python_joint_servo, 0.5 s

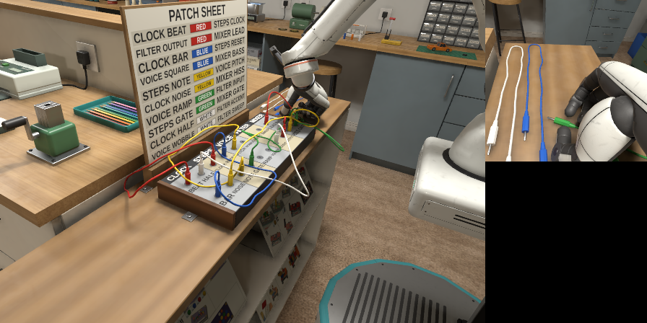R joints -2 28 117 -77 61 157, 586 -164 -2, 39 -19 -90, -44 -90 0, 8, tips 24 46 154, 25 88 156, 9 62 105, -14 57 94, -30 56 85. Torso joints 459. Base. Camera 245 830 421, 40 -76 -51, -87 -50 6
arm.servo_j([-0.028, 0.495, 2.046, -1.352, 1.069, 2.741])
arm.gripper.move(0.008)
arm.move_thumb(0.024, 0.046, 0.154)
arm.move_index(0.025, 0.088, 0.156)
arm.move_middle(0.009, 0.062, 0.105)
arm.move_ring(-0.014, 0.057, 0.094)
arm.move_little(-0.030, 0.056, 0.085)
torso.move(0.459)
base.move(0.000, 0.000, 0.000)

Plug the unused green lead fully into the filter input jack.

arm.servo_j([-0.027, 0.494, 2.050, -1.351, 1.064, 2.741])
arm.gripper.move(0.001)
arm.move_thumb(0.024, 0.050, 0.155)
arm.move_index(0.026, 0.082, 0.156)
arm.move_ring(-0.014, 0.057, 0.093)
